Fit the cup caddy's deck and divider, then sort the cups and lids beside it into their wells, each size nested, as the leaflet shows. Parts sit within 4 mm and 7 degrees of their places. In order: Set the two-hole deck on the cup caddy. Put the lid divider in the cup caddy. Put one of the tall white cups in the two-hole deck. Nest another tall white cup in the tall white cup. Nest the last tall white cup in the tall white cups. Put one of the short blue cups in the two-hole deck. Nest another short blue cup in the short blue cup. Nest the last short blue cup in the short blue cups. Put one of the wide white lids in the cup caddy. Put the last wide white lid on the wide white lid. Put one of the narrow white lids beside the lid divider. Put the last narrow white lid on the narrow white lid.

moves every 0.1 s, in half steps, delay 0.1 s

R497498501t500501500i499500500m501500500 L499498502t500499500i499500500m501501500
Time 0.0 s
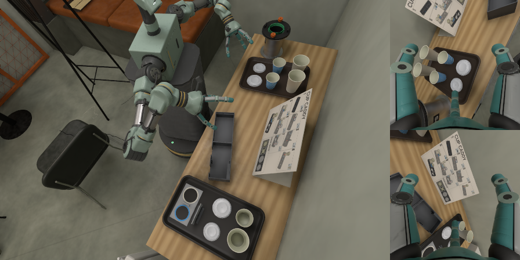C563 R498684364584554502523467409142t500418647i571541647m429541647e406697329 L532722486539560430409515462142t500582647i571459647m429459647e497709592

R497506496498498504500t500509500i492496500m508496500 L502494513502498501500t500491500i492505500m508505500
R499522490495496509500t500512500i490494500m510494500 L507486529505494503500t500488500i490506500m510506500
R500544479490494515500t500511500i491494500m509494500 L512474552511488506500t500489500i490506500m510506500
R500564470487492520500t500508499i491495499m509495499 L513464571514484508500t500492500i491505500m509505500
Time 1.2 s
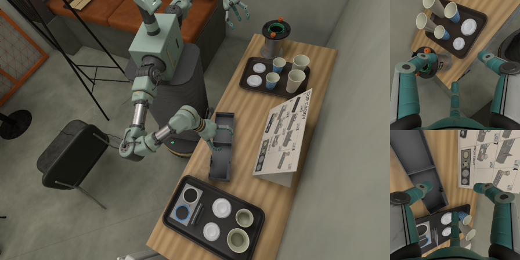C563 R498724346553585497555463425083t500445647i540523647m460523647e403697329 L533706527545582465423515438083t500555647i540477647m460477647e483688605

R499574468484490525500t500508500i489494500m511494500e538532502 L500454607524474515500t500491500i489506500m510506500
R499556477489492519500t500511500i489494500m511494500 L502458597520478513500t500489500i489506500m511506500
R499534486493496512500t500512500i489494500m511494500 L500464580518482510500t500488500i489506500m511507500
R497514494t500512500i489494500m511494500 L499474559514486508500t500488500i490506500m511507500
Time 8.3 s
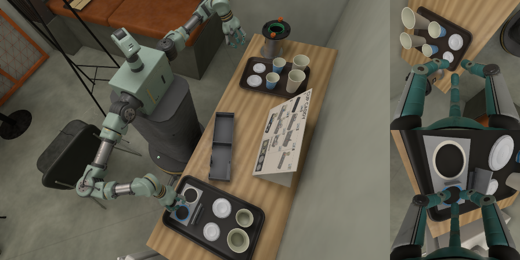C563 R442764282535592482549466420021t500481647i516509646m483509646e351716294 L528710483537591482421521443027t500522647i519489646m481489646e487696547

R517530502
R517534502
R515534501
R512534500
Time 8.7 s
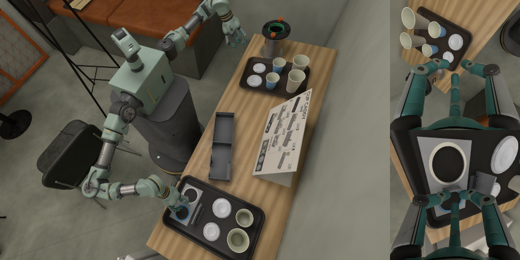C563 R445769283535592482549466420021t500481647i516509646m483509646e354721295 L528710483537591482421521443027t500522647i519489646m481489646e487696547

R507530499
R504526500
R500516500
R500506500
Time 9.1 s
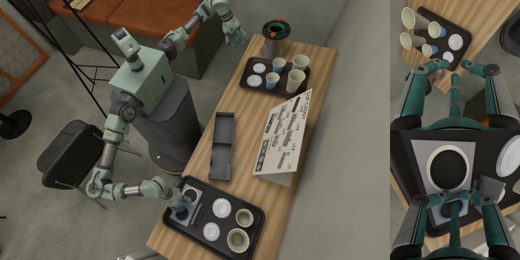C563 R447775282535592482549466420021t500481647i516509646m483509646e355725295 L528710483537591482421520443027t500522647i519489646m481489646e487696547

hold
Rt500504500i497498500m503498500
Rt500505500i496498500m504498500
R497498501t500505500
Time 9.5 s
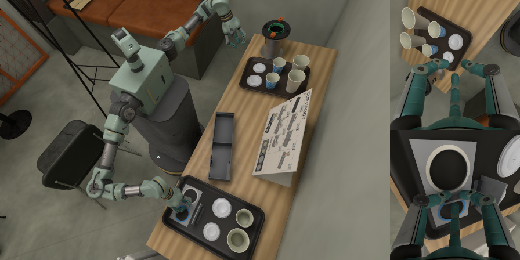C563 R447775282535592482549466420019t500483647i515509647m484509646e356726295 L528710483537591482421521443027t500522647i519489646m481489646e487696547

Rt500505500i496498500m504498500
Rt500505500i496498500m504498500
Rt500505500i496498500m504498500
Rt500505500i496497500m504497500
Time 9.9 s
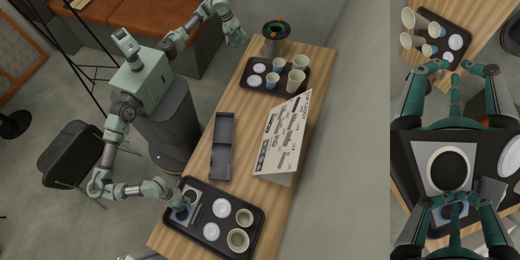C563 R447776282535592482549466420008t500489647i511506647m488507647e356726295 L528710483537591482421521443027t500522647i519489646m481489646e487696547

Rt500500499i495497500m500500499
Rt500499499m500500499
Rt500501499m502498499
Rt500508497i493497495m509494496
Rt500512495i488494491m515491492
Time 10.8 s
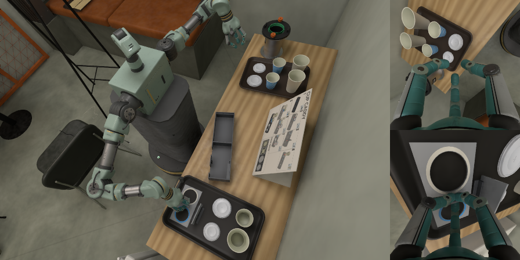C563 R447776282535592482549466420001t500493646i506503646m490506647e356726295 L528710483537591482421521443027t500522647i519489646m481489646e487696547

hold
R499482502
R499464502
R500446504498498499500e508486493
R503436511500496500500e514486492
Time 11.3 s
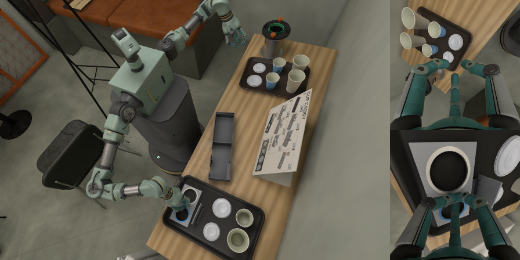C563 R447772282535592482549466420001t500493646i506503646m490506647e356725295 L528710483537591482421521443027t500522647i519489646m481489646e487696547

R511426526500492500500e524490490
R521422546500492500500
R534436571500490500500
R545458593500490500500e573508488
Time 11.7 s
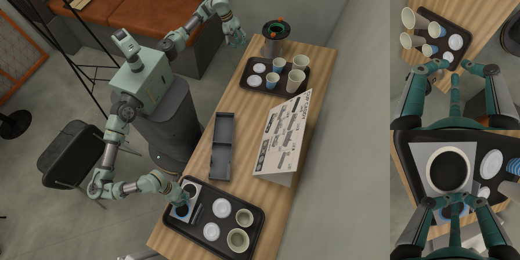C563 R450758290536592484553465422001t500493646i506503646m490506647e362723293 L528710483537591482421521443027t500522647i519489646m481489646e488697547

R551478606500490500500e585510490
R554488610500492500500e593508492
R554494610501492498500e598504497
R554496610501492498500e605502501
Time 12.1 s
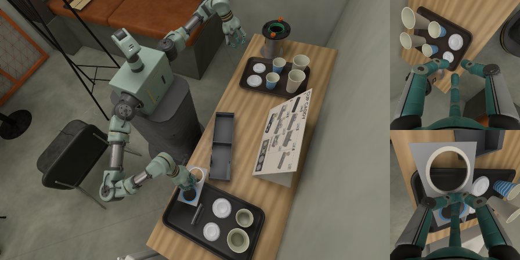C563 R459756307537592485557465425001t500493646i506503646m490506647e373724291 L528710483537591482421521443027t500522647i519489646m481489646e488697547

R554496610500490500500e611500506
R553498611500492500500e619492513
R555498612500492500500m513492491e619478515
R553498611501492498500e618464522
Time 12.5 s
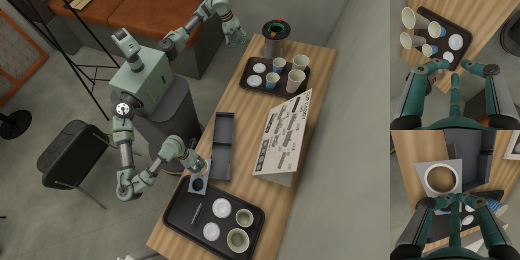C563 R470756327538592487560465428000t500494645i505504646m494504645e393724292 L528710483537591482421521443027t500522647i519489646m481489646e487697547

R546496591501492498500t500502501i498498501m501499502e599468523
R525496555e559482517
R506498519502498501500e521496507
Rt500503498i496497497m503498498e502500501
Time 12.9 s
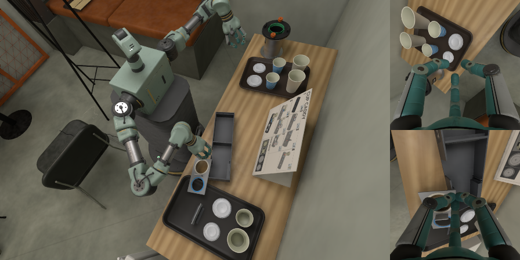C563 R478755341538592488563465431000t500493648i507504648m492505647e411718295 L528710483536591482421520443027t500522647i519489646m481489646e487697547

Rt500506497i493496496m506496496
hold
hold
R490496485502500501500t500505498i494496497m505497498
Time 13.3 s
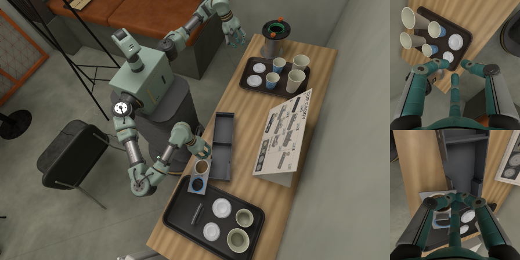C563 R477755341538592489563466431000t500494647i506504647m493504647e411718295 L528710483537591482421520443027t500522647i519489646m481489646e487697547

R476494469503498504500t500500499i499499498m501499499
R460490444504498505500t500492499i506503499m494503499
R449488426504496505500t500487499i510506499m491505499
R443488414505496507500t500489500i509505500
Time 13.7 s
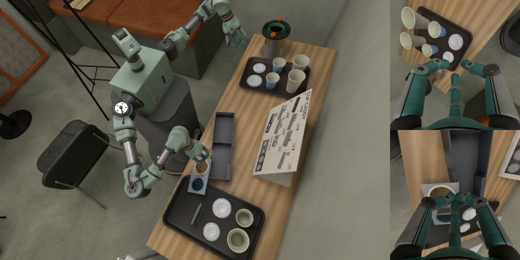C563 R473755335536593491565468431004t500490647i508505646m491505646e405717293 L528710483536591482421520443027t500522647i519489646m481489646e487697547

R442490411505494507500
R450502425505496507500
R461518442
R479530468503498504500
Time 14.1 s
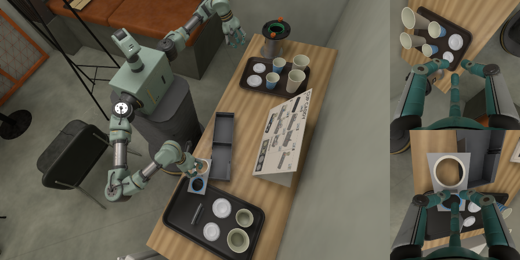C563 R462755319532595495568474432021t500481647i516510647m484509646e383714289 L528710483537591482421521443027t500522647i519489646m481489646e487697547

R489534487
R496524498500500500500
hold
hold
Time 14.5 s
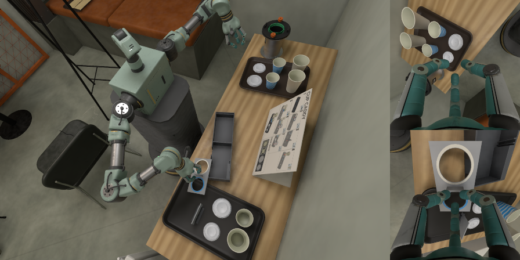C563 R461760317531595496569475432022t500481647i516510647m484509646e380715289 L528710483536591482421520443027t500522647i519489646m481489646e487697547

R497498501
hold
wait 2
R502508501
R506518501
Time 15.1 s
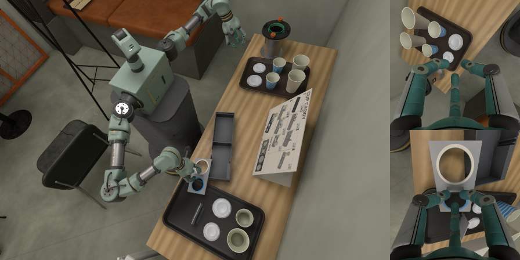C563 R461760317532595496568474432022t500481647i516510647m484509646e380716289 L528710483537591482421520443027t500522647i519489646m481489646e487697547

R509526500499500502500
R509528500
R509526500
R507524499
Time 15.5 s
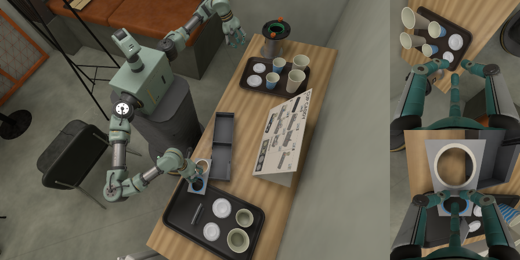C563 R463765317531595495569475432022t500481647i516510647m484509646e382718290 L528710483536591482421520443027t500522647i519489646m481489646e487697547

hold
R500504500
hold
R497498501t500505500i496497500m503498501
Rt500506500i495497500
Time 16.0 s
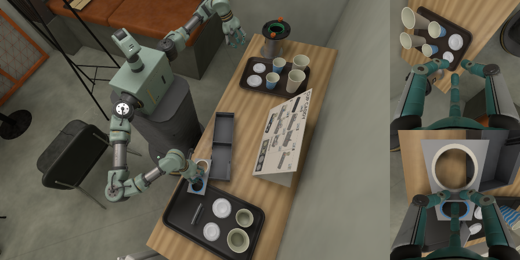C563 R464768317531595495569475432022t500481647i516509647m484509646e383719290 L528710483536591482421520443027t500522647i519489646m481489646e487697547

Rt500506500m504498501
Rt500506500i495497500m505497500
Rt500506499i495497499m506497499
Rt500506499i495497499m506497499
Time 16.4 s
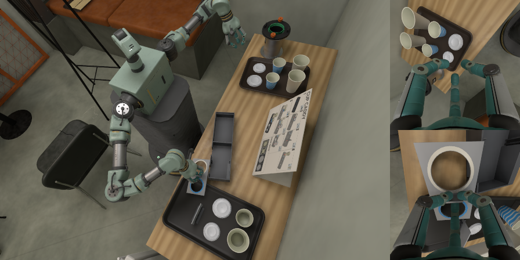C563 R464768317531595495569475432011t500487647i512506647m487507647e382719290 L528710483537591482421520443027t500522647i519489646m481489646e487697547

Rt500506500i495497500m505497500
Ri496498500m504497500
Rt500502500i497499500
Rt500507496i491495495m509495495
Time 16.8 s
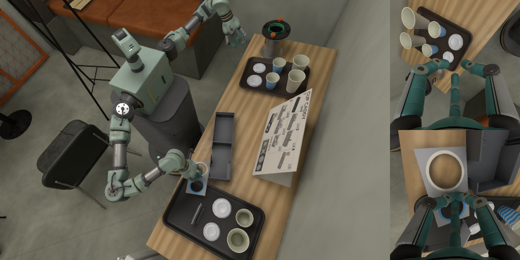C563 R464768317531595495569475432000t500493648i507504648m492505648e382719290 L528710483536591482421520443027t500522647i519489646m481489646e487697547

Rt500512493i485491490m515491490
Rt500507497i492495496m508495496
Rt500505498i494496497m506496497
hold
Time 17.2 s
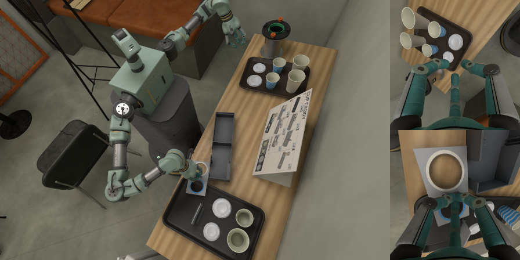C563 R464768317531595495569475432000t500494647i506504647m494504647e382719290 L528710483536591482421520443027t500522647i519489646m481489646e487697547

hold
Rt500504498i495497497m505497497
Rt500498499i500500498m500500498
Rt500491499i507504499m493504499
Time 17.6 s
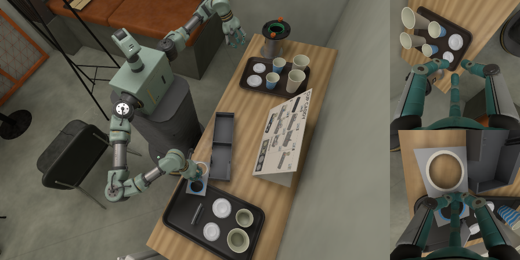C563 R464768317531595495569475432000t500493647i507504647m493504647e382719290 L528710483536591482421520443027t500522647i519489646m481489646e487697547

Rt500488499i510506499m490506499
Ri509505500m491505500
hold
hold
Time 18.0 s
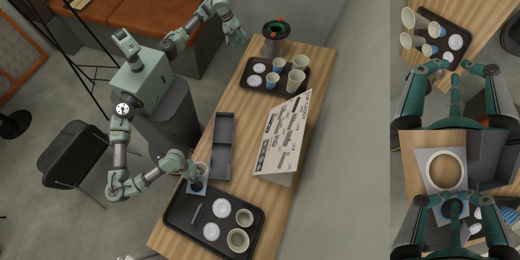C563 R464768317531595495569475432021t500481646i516509646m484509646e382719290 L528710483537591482421520443027t500522647i519489646m481489646e487697547

hold
R497492501
R492476502
R487462502
R483456502e496488498
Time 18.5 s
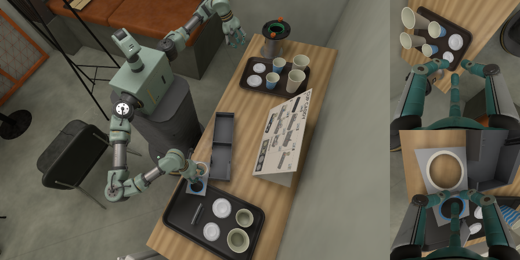C563 R463766317531595495569475432022t500481646i516510647m483510647e382719290 L528710483536591482421520443027t500522647i519489646m481489646e487697547

R486462501
R490476501
hold
hold
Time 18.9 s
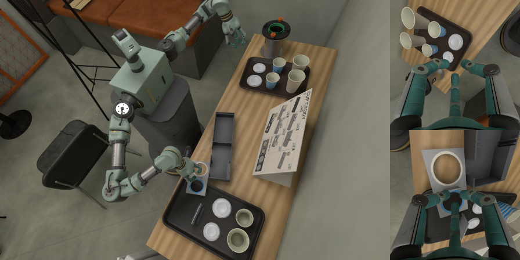C563 R461760318531595495569474432022t500481646i517510647m483510647e381716289 L528710483536591482421520443027t500522647i519489646m481489646e488697547

hold
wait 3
R500504500496498500500
R502510501491496500500
R504518502485494499500
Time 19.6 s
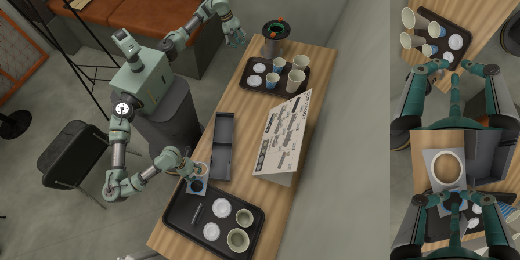C563 R461760318531595494569474433022t500481646i517510647m483510647e381716289 L528710483537591482421520443027t500522647i519489646m481489646e488697547

R504522502479492500500
R505526503478492499500
R505526503478492499500
R504526500485494499500
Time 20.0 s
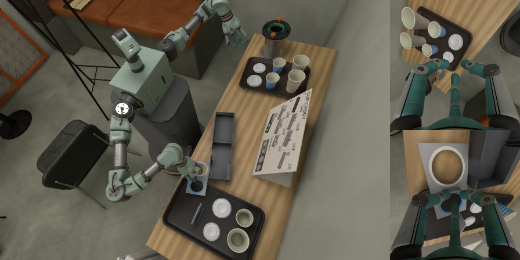C563 R463766318531593483572465441022t500481646i517510647m483510647e385718290 L528710483536591482421520443027t500522647i519489646m481489646e488697547

R504526497491496500500
R502528496
R500526496
R500516496
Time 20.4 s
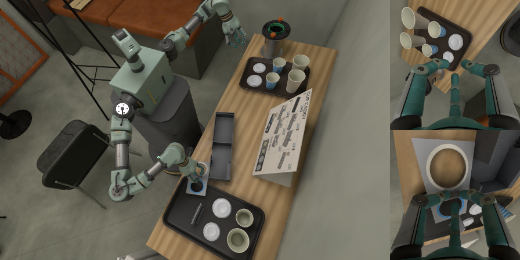C563 R463770317532593480573462443022t500481646i517510647m483510647e386720290 L528710483536591482421520443027t500522647i519489646m481489646e488697547

R499506497
hold
Rt500504500i496498500m503498500
Rm504497500
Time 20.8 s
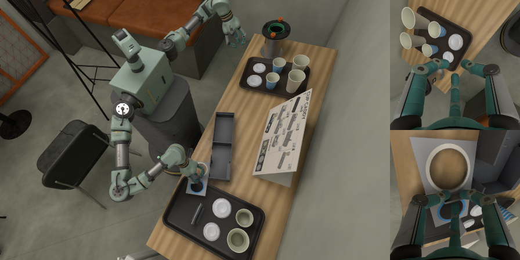C563 R464772317532593480573462443022t500481646i517510647m483510647e386721290 L528710483536591482421520443027t500522647i519489646m481489646e488697547

Rt500505500i496497500
Rt500505500i495497500m504497500
Rt500505500i495497500m505498500
Rt500505500i495497500m505498500
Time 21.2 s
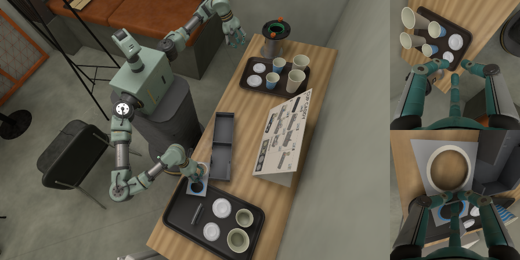C563 R464772317532593480573462443011t500487647i512507647m488507647e386721290 L528710483536591482421520443027t500522647i519489646m481489646e488697547

Rt500505500i495497500m503499500
Rt500499500i494497499m500500499
Rt500501500i495498499m502498499
Rt500506497i493497496m509494495
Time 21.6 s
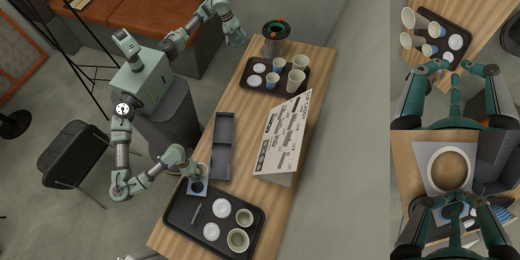C563 R464772317532593480573462443006t500489647i508503647m488507647e386721290 L528710483536591482421520443027t500522647i519489646m481489646e488697547

Rt500511494i487494491m516491491
Rt500514493i483492488m519489488
Rt500512493
Rt500511494i485493490m519490488
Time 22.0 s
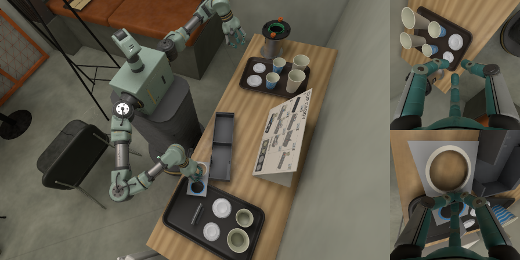C563 R464772317532593480573462443001t500492646i506502646m490506647e386721290 L528710483536591482421520443027t500522647i519489646m481489646e488697547

hold
hold
R495480502
R492462502
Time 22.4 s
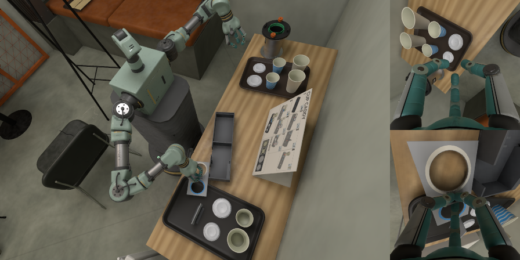C563 R463771317532593480573463443001t500492646i506502646m490506647e386721290 L528710483536591482421520443027t500522647i519489646m481489646e488697547

R490446501
R489438503
R492432510
R500432521
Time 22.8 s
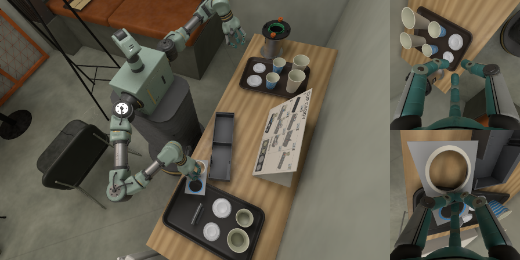C563 R462763317532593480573462443001t500492646i506502646m490506647e386717290 L528710483537591482421520443027t500522647i519489646m481489646e488697547

R520442547503502499500
R538456576504502497500
R553472598504502497500i485494490
R558484610504500497500e632488534
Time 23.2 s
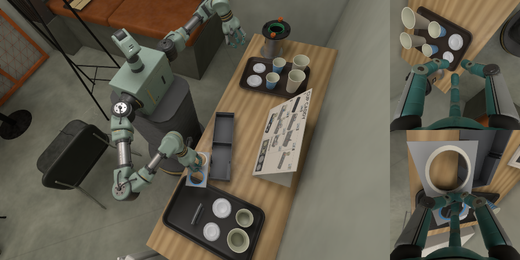C563 R467753327533593481572462442001t500492646i506502646m490506647e395712290 L528710483537591482421521443027t500522647i519489646m481489646e488697547

R561492613505500498500e632476543
R561496613e628468550
R561498613504500497500e625466560
R560498615505500496500e619466570
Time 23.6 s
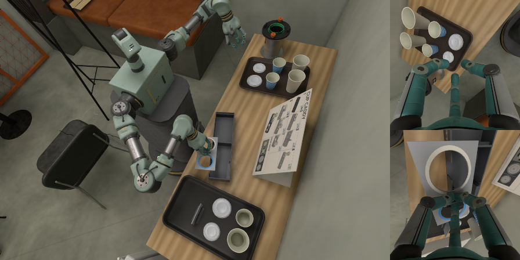C563 R478752347533593483572463441001t500492646i506502646m490506647e419708297 L528710483537591482421521443027t500522647i519489646m481489646e487697547

R561498613i485495491m519490488e613466573
R559498612506500497500e602470584
R559502612e593482583
R557504609506500497500e585484590
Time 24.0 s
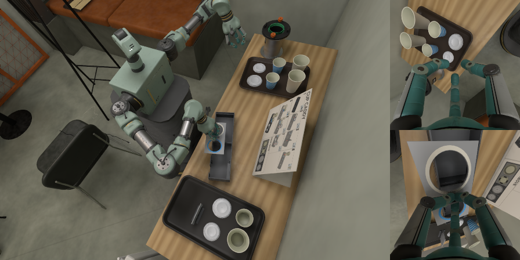C563 R490752368535593485571463440001t500492646i506502646m490506647e440702310 L528710483536591482421520443027t500522647i519489646m481489646e487697547

R550514596e571496582
R542522578504500497500e554502568
R524532548504500497500e532508545
R510534524e515512522
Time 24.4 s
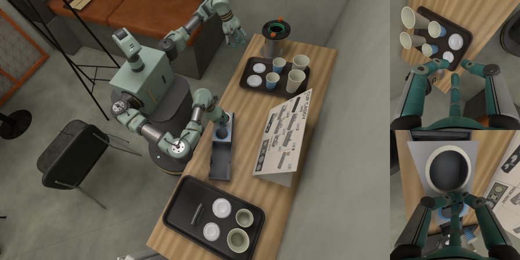C563 R500756385536592487571464439001t500492646i506502646m490506647e454700325 L528710483536591482421520443027t500522647i519489646m481489646e487697547

R502524505
hold
Ri484496491m520490487
hold
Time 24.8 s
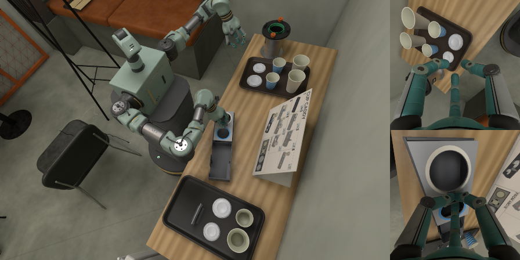C563 R501760387536592488570464439001t500492646i506502646m490506647e456701328 L528710483537591482421520443027t500522647i519489646m481489646e488697547

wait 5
R496496498
hold
hold
R496498498
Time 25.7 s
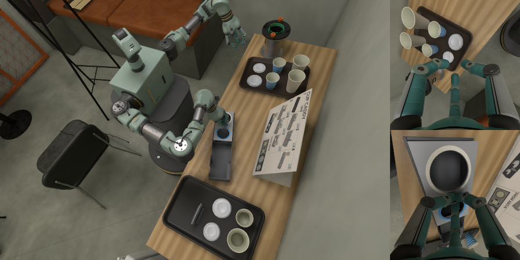C563 R501760387536592488570464439001t500492646i506503646m490506647e456701328 L528710483536591482421520443027t500522647i519489646m481489646e488697547

Rt500510495i484497492
hold
hold
R496502500
R496506500501502498500
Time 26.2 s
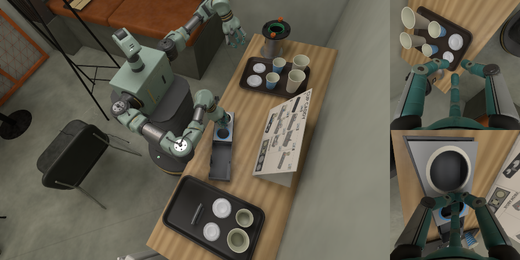C563 R501760386536592488570464439001t500493646i506503646m490507647e456701328 L528710483536591482421520443027t500522647i519489646m481489646e488697547

R496508500
R496510500
R496510500
R496510500e502500501
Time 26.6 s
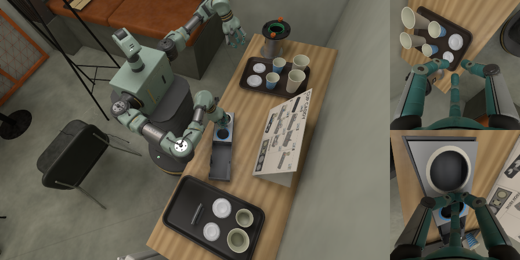C563 R501762386537592488570464438001t500493646i506503646m490507647e456703327 L528710483536591482421520443027t500522647i519489646m481489646e488697547

R497510501e502496501
R498510499e502494501
R498510499i484497491m521489487
R496510498
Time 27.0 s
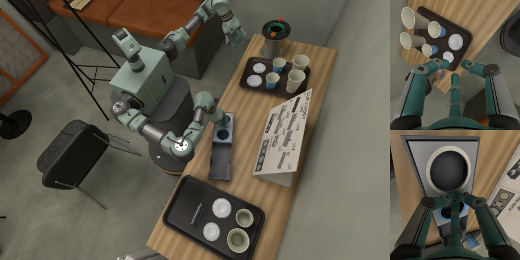C563 R501764387537592488570464438001t500493646i506503646m490507647e456702328 L528710483536591482421520443027t500522647i519489646m481489646e488697547

R496510500
R496512500
R498496499
R498496499
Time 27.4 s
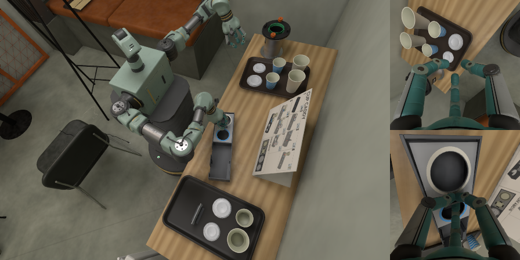C563 R500765387538592488569463438001t500494645i506504646m491508647e456703328 L528710483537591482421520443027t500522647i519489646m481489646e488697547

hold
hold
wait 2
Rt500508496i484497491m521488486
R496502498
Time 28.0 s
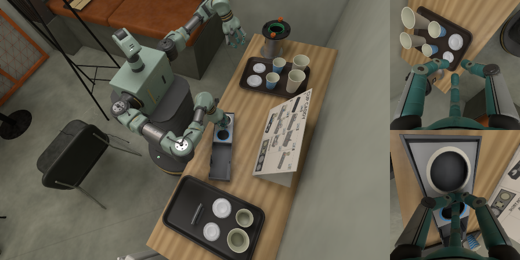C563 R500765387537592488570464438001t500493646i506503646m490507647e456702328 L528710483536591482421520443027t500522647i519489646m481489646e488697547

R496504500
R496508500
hold
R498498499500500500500
hold
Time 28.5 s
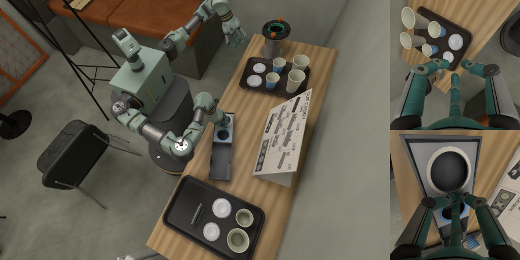C563 R500765387538592488569463438001t500494646i506504646m491508647e456702328 L528710483537591482421520443027t500522647i519489646m481489646e488697547

R498498499
hold
Ri483498491m521487485
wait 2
R496494498
R496486498
R498480499
